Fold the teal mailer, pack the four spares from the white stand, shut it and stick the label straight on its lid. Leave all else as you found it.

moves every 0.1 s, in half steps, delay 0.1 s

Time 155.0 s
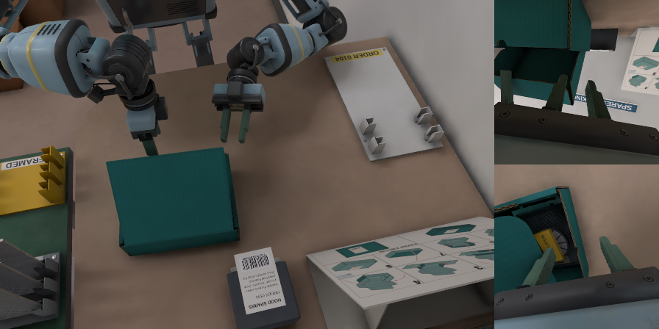C560 R449668359503599484486516598071e372613380 L493665360488520403597481484030e555675463

Le533444477
Le527444476
Le524446476
Le522446476
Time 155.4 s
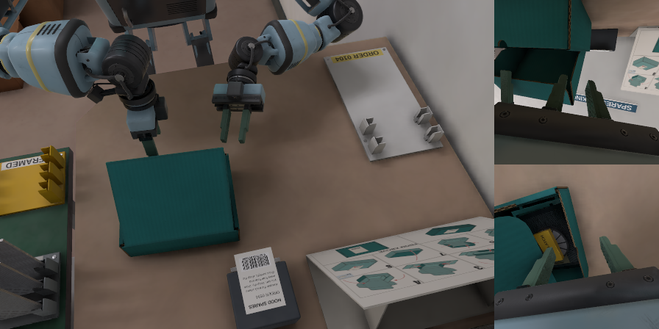C560 R449668359502599484486516598071e372613380 L493665360488519403597481484030e562664458

L500502500e519446476
Le514446477
Le512444477
L502502499e509444477
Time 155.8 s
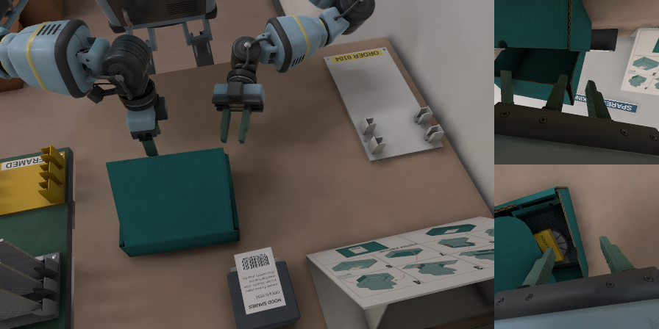C560 R449668359502599484486516598071e372613380 L493665360488519403597481484030e566652453

Le506446476
Le503446476
L498500501e500444476
Le497444476
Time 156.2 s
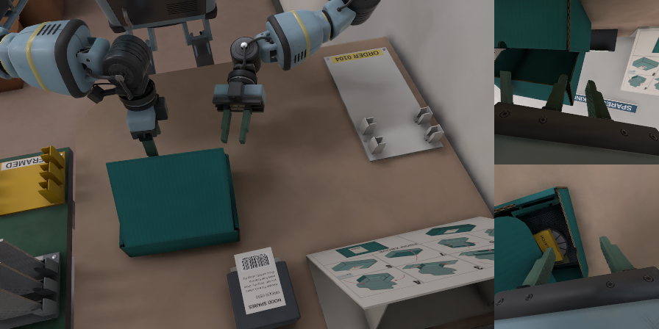C560 R449668359502599484486516598071e372613380 L493665360488519403597481484030e567640448

L500500500e495442476
Le491440474
L502500499e489440475
Le490460482
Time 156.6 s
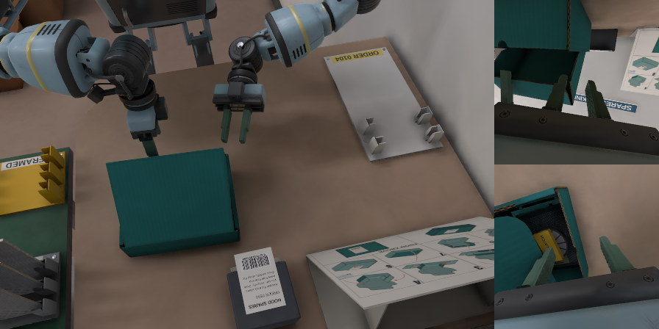C560 R449668359503599484486516598071e372613380 L493665360488519403597481484030e566628442

hold
hold
hold
L495506488494488505500
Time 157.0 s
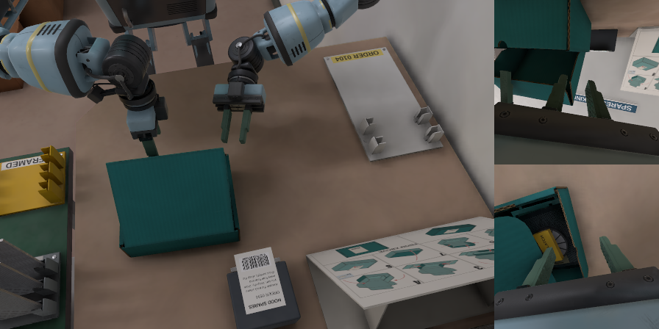C560 R449668359503599484486516598071e372613380 L493665360488519403597482484030e565623440

L489508475488478510500
L484510469485474513500
L487508469485474513500e446544457
L490510467486478512500e453534464
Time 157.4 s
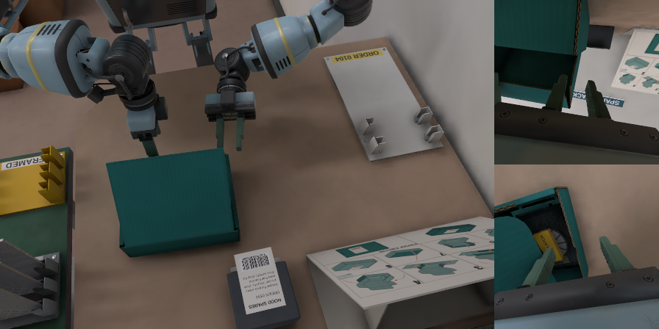C560 R449668359503599484486516598071e372613380 L491667355502510401599488501030e558630434

L494506460489484509500e461526473
L499506456494492505500e474514483
L502504456e484502488
L503502458e489498491
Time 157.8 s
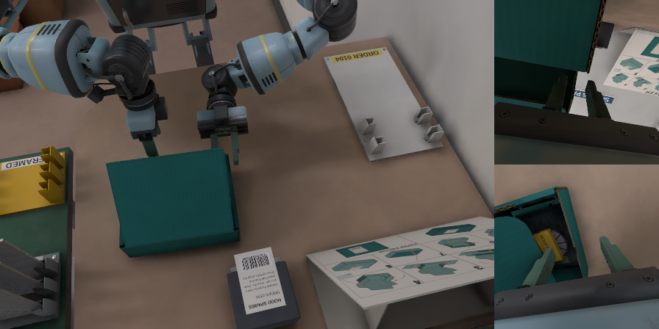C560 R449668359503599484486516598071e372613380 L490668346511504401599494511030e550636428

L504500459e491498492
L505500475e493498495
hold
hold
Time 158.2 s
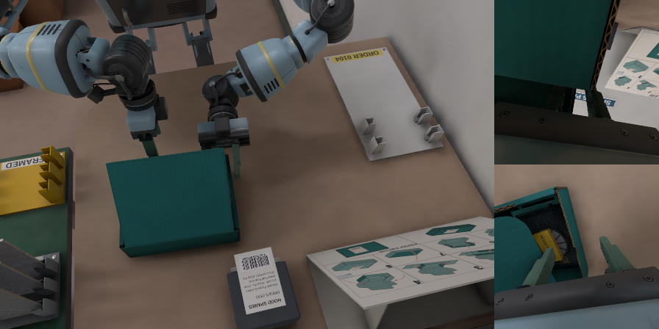C560 R449668359503599484486516598071e372613380 L491668339511504401599494511030e548635426

hold
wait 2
L498498501
hold
L498498501
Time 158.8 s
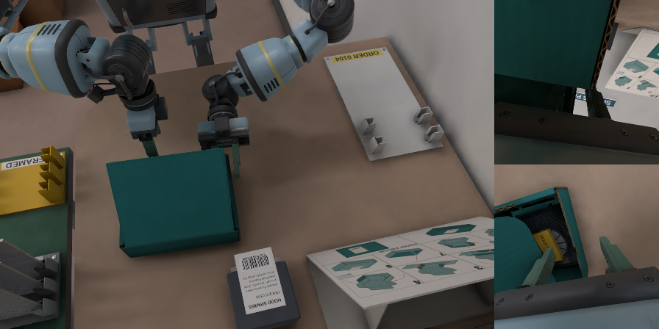C560 R449668359503599484486516598071e372613380 L491668340511504401599494511030e548635426

hold
hold
L500500500500500500470
hold
hold
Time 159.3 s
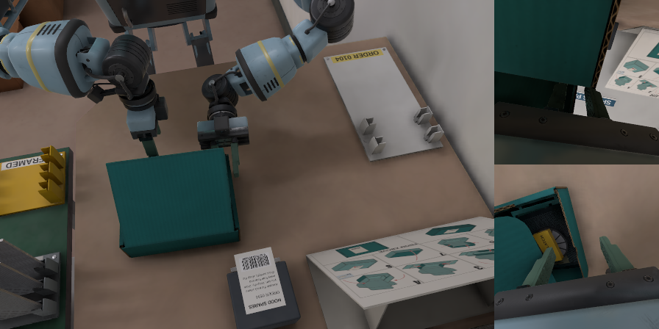C560 R449668359503599484486516598071e372613380 L490668340511504401599494511020e548635426

hold
R499502498
R500516506508500501500
R502532511518498503500
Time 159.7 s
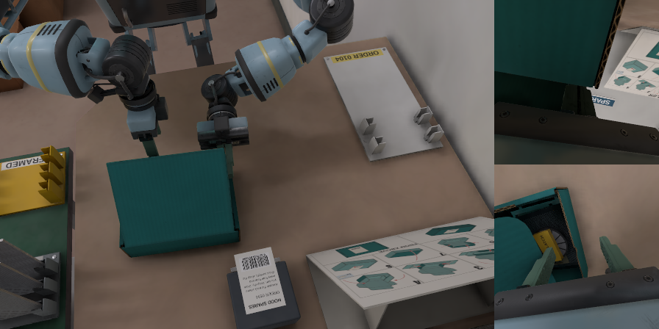C560 R450668359503599484486516598071e372613380 L491668340512504401599495512002e548635426

R503540513520496504500
R502542511515498503500
R501542510510500502500
R501542504506500500500
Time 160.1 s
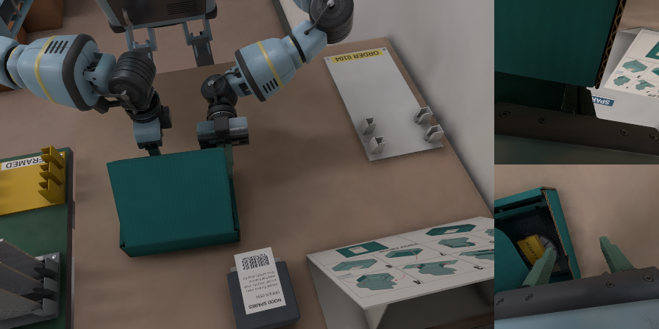C560 R450676361501600496484504599072e375619380 L491668340512504401599495512002e548635426

R501542502
R500540500
R498528501
hold
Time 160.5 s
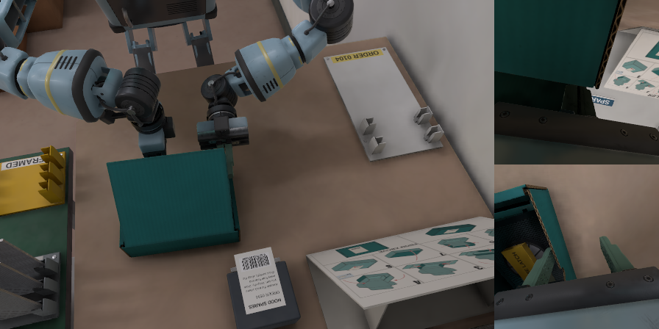C560 R450685362500600499484501599072e375624380 L491668340512504401599495512002e548635426

R500500500
hold
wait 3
R501498502
hold
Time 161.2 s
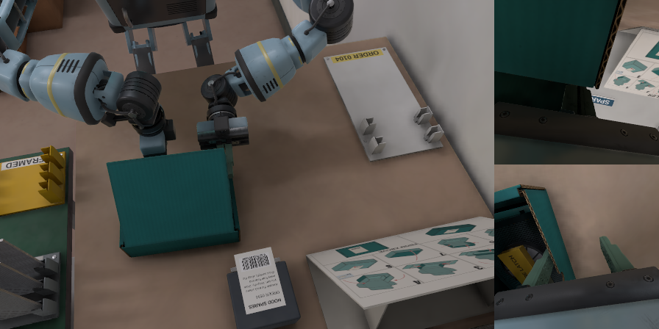C560 R450686362500600499484501599072e375624380 L491668340512504401599495512002e548635426

hold
hold
R498514501
R498530501e503508500
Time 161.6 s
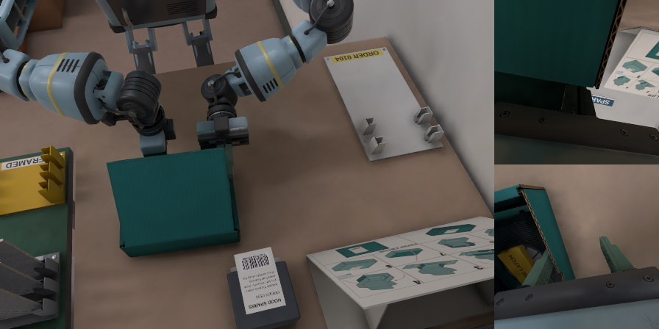C560 R450686362501600499484502599072e375624380 L491668340512504401599495512002e548635426

R500534503
R501528502
R500524500
R499522498
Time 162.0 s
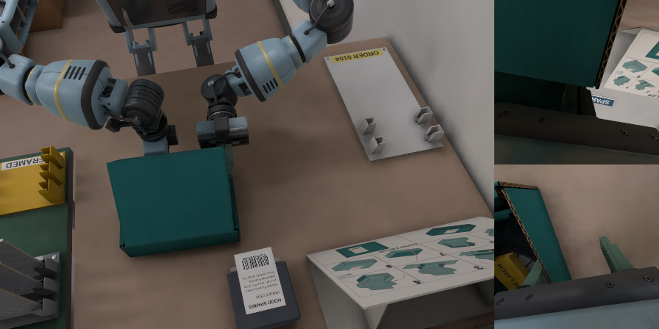C560 R450693362500600499484502599072e375627380 L491668340512504401599495512002e548635426

R498520501
R498524501
R498524501
hold
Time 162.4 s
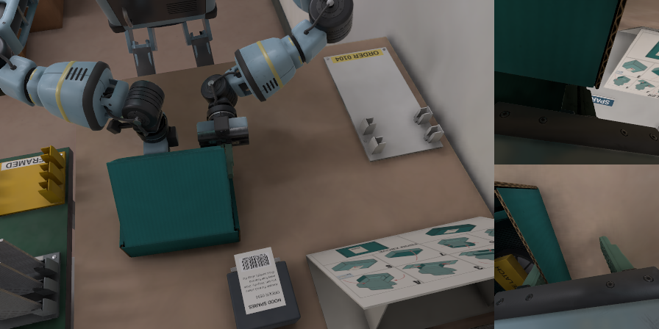C560 R450694362501600496484504599071e375628380 L491668340512504401599495512002e548635426

hold
hold
R498514501
R499506498
R500506494
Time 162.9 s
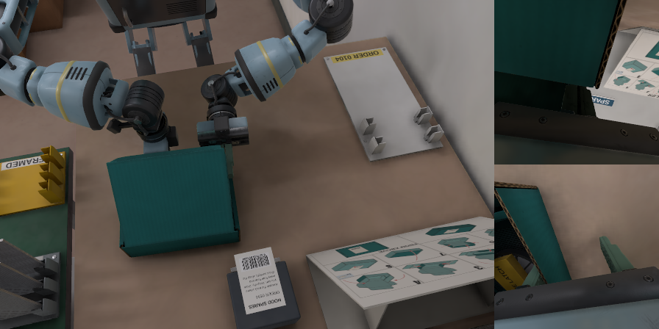C560 R450694362501600496484504599071e375628380 L491668340512504401599495512002e548635426

R499504490
R499496496
R499488498
R498486504
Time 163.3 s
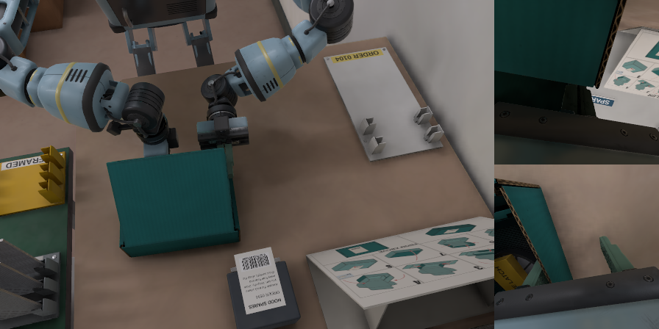C560 R450694361501600498484502599072e376628380 L491668340512504401599495512002e548635426

R498490510
R498504507
R500518503
R498524501
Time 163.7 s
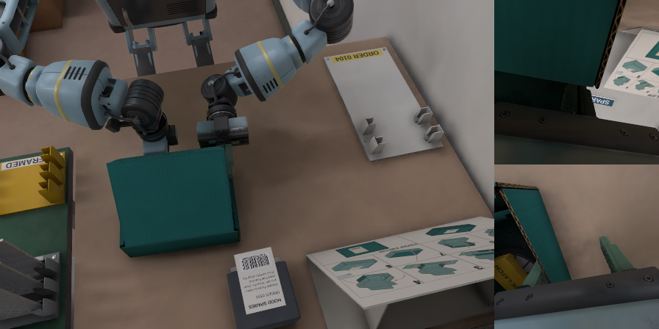C560 R450693363500600498484502599072e375627380 L491668340512504401599495512002e548635426

R498522501
R498516501
hold
hold
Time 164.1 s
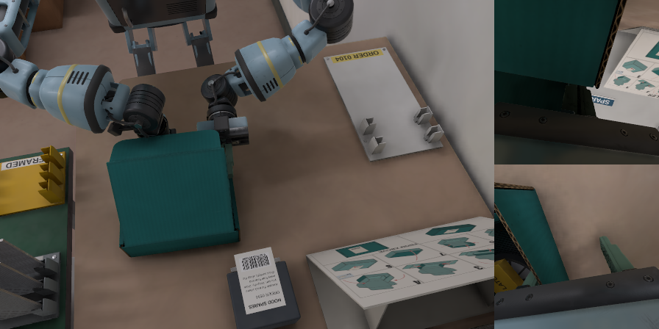C560 R450696363501600498484502599072e375629381 L491668340512504401599495512002e548635426

hold
hold
R500508494
R502508490
R503508485e510496499
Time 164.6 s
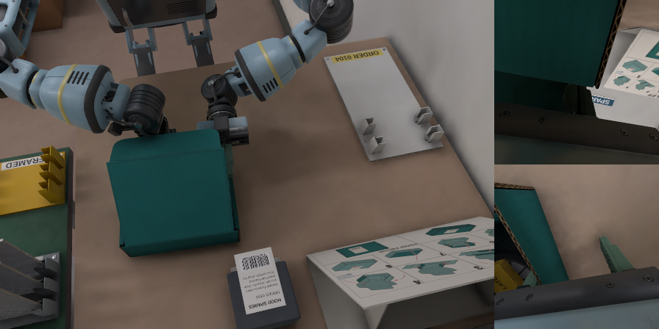C560 R450696362500600498484502599072e376629381 L491668340512504401599495512002e548635426

R501508483
R501508486
hold
hold
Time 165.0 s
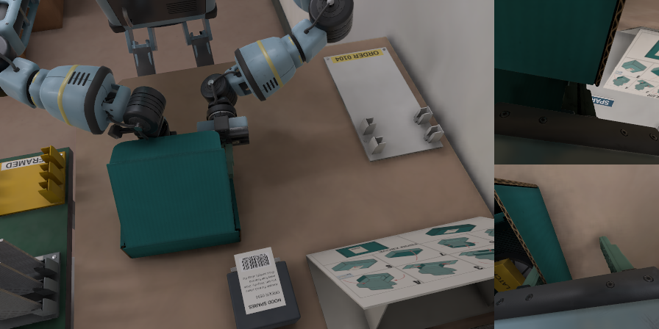C560 R450696361501600497484503599071e376629380 L491668340513505401599495513002e547635426

R499502496504498502500
R500498500
R504492502
R510488505
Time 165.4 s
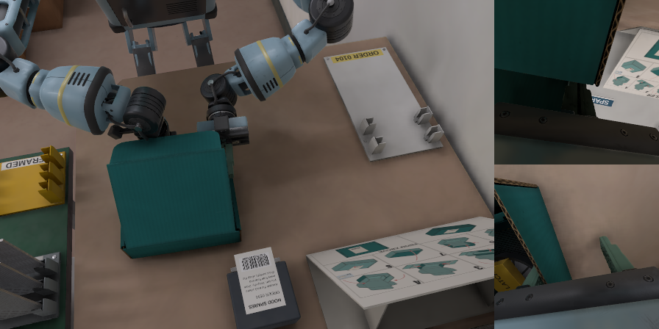C560 R450696361501600498483502599072e376628380 L491668340513505401599495513002e548635426

R519490507
R527496506
R520506504
R507514499 L497502503
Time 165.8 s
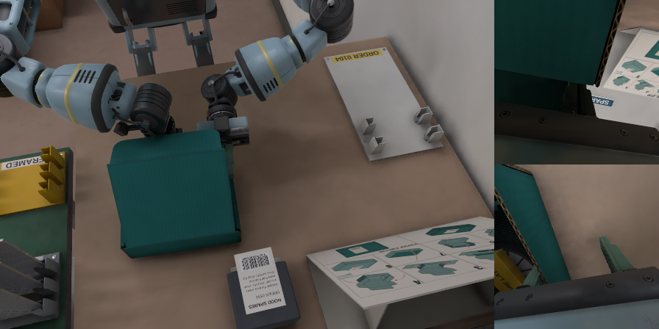C560 R454695362501600498483502599072e379628380 L491668340513505401599495512002e548635426

R500512494
R501506489
R501506483
R503506482
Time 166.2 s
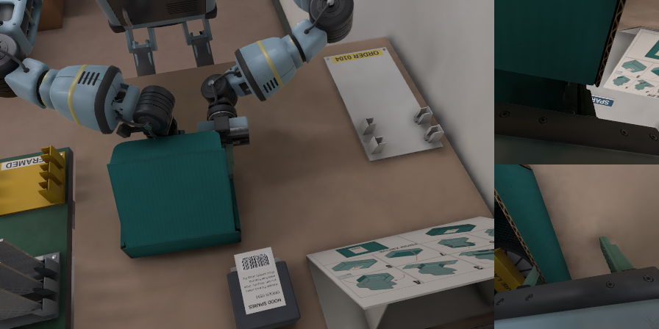C560 R455696361501600498483502599071e381629381 L491668340513505401599495513002e548635426

hold
R499506490
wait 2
R499502496504498502500
R498496501504496502500
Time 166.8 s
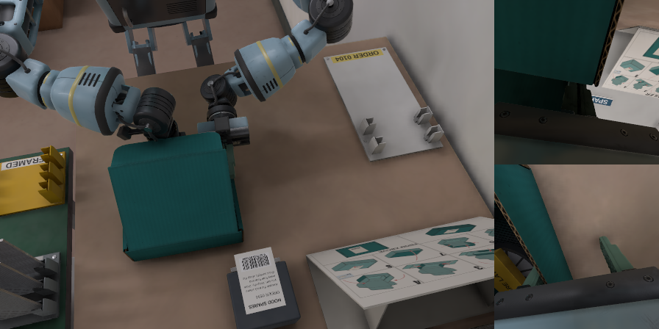C560 R455696360501600497483503598071e381629381 L492668339514505401599495514002e547635425

R497492508
R496490514
R498500510
R500512503
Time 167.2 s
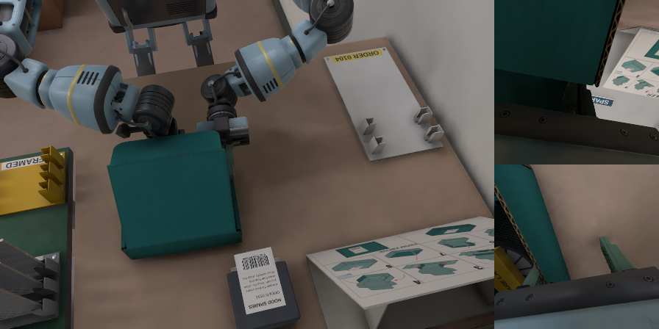C560 R455695362501600498481502598072e380629381 L491668340513505401599495512002e548635426

R500512494
R502506490
R501506486
R503506485
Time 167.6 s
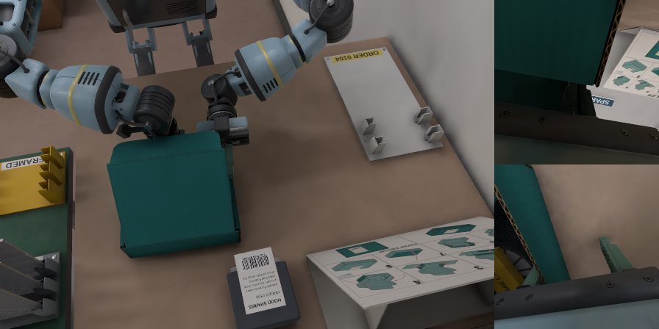C560 R455696361501600498481502598071e381629381 L491668340512505401599495512002e548635426

R501506486
R499506493
hold
hold
R496498501
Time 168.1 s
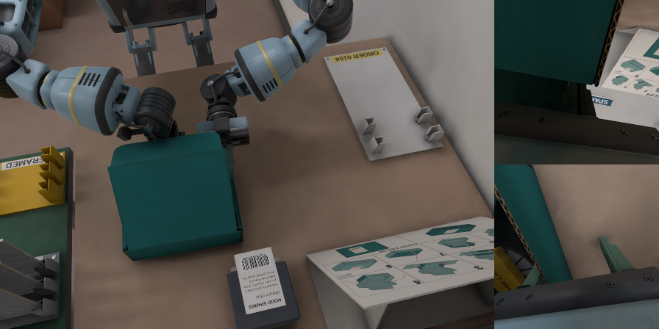C560 R455696360501600497481503598071e381630381 L491668340514505401599495514002e547635425

R495488507
R495466507e497476497
R497442503
R499418498500500500500
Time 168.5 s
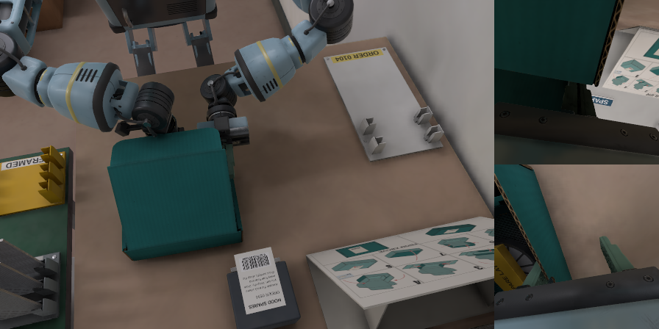C560 R455692361501600497481503598072e380628380 L491667339514505401599495514002e547635425

R499404498497500500500
R497396503497502500500
R499394508493502498500e491440502
R499404517487500498500e493440504
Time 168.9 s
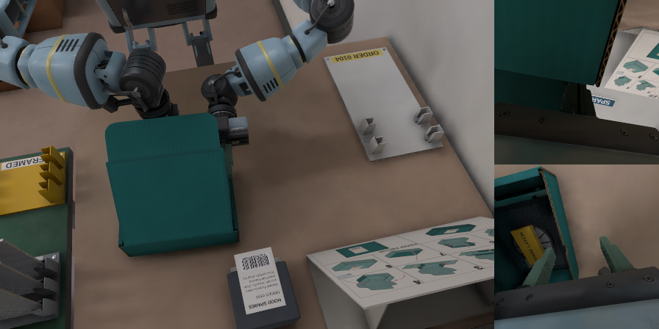C560 R455672361501600493482507598072e379618380 L490668340511504401599495511002e548635426

R500414524486500499500e494446505
R506416519485500497500e498452507
R513412502485500497500e508450509
R519422467487500498500e521458509
